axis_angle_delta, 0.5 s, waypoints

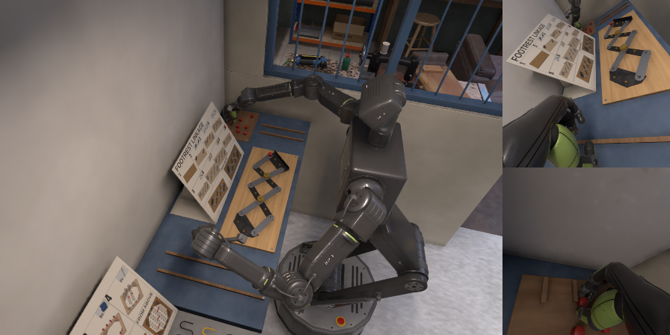R 628 -446 824, 0 0 -100, 84 -54 0, 10, tips 15 33 124, 24 57 126, 6 60 125, -10 40 65, -21 39 59. L 490 338 920, 0 0 -100, -38 93 0, 18, tips 17 -24 106, 17 -70 108, 6 -43 74, -10 -40 66, -21 -39 60. Base. Camera 270 936 1950, 12 -69 -71, -98 -21 4

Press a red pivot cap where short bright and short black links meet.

right position: -0.2 0.4 2.1; gripper: 0.0; thumb: 0.1 1.1 -0.3; index: -0.1 -0.6 -0.2; middle: -0.1 -0.5 -0.2; ring: 0.0 0.0 -0.5; little: 0.1 0.1 -0.5
left position: 0.0 0.0 0.0; rotation: -0.76 0.65 -0.01 0.1; gripper: 1.8; thumb: 0.0 0.1 0.0; index: 0.0 -0.1 0.0; middle: 0.0 0.0 0.0; ring: 0.0 0.0 0.0; little: 0.0 0.0 0.0
base: 0.0 0.0 0.0
